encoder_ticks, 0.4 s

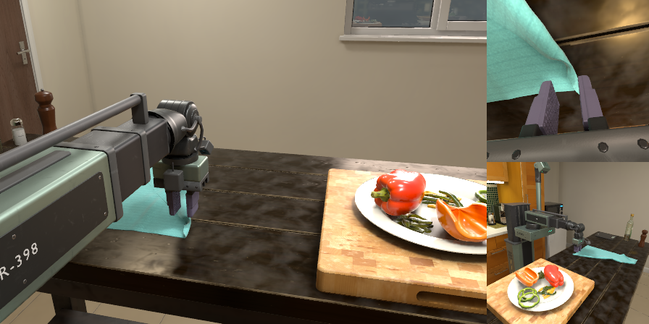R joints 2 70 66 0 -90 -2, 586 -20 52, 0 0 -100, 0 -100 0, 26. Torso joints 705. Base. Camera -111 -317 453, 90 22 -38, 24 -97 -1
2071,70,66,2046,1025,2022,26,705,0,0,2048

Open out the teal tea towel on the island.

2071,70,66,2046,1025,2022,26,715,0,0,2048
